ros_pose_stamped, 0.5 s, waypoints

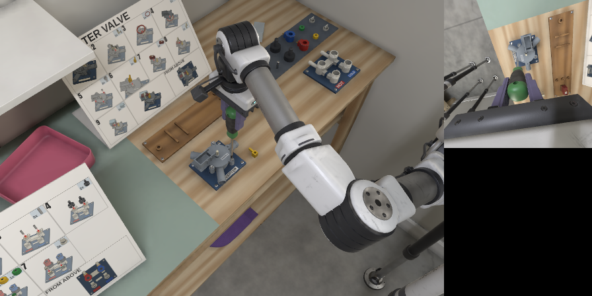R 658 232 228, 0 2 -100, 100 -2 0, 31. Base. Camera 299 631 931, 38 -39 -84, -71 -70 0
pose: {position: {x: 0.6582, y: 0.2325, z: 0.2276}, orientation: {x: -0.715, y: -0.699, z: -0.008, w: 0.009}}
gripper: {position: 0.0314}
base: {forward: 0.0000, left: 0.0000, turn_left: 0.000}

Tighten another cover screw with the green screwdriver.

pose: {position: {x: 0.6577, y: 0.2317, z: 0.2233}, orientation: {x: -0.709, y: -0.705, z: -0.008, w: 0.010}}
gripper: {position: 0.0217}
